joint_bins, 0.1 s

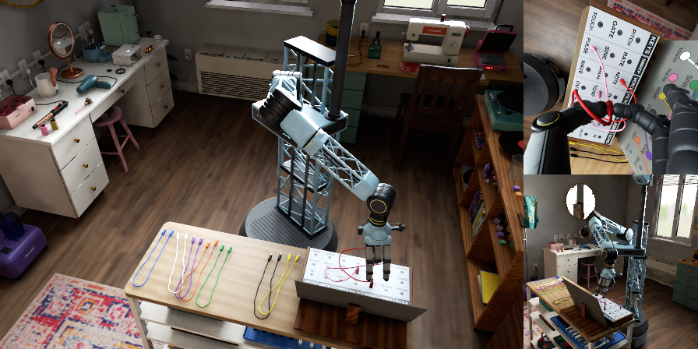R joints -43 68 55 85 116 -57 -120, 256 756 184, 1 6 -100, 58 81 6, 5, tips 0 -17 157, 30 95 177, 0 12 159, -30 95 177. Torso joints 613. Base. Camera 1189 1318 1410, -46 -62 -63, -80 60 0

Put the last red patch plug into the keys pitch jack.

123 135 134 114 128 121 96 0 128 128 128 128 128 128 128 128 128 128 128 128 128 128 128 128
